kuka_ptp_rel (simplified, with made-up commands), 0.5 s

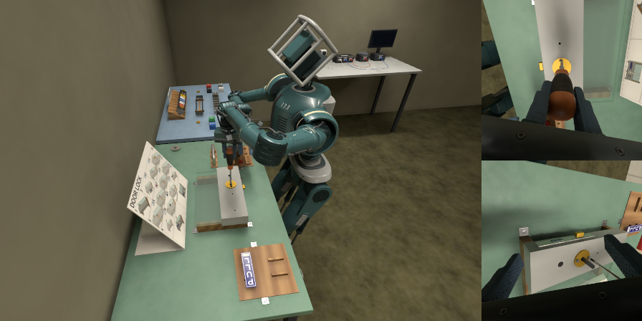R joints 63 40 -73 139 -107 72 -104, 276 -10 172, 0 53 -85, -31 81 50, 110. L joints 113 43 -98 120 108 -88 -31, 367 140 268, 1 0 -100, 96 -29 1, 28. Torso joints 434. Base. Camera 430 1019 887, -10 -80 -59, -99 13 -1

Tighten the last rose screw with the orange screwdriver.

R: PTP_REL {A1 -0.13, A2 0.03, A3 -0.11, A4 -0.05, A5 -0.16, A6 -0.09, A7 -0.09}
L: PTP_REL {A1 5.27, A2 -1.26, A3 -6.30, A4 -0.29, A5 2.38, A6 4.10, A7 61.88}
L: GRIP(0.0)
SET_torso({t1 1.0})
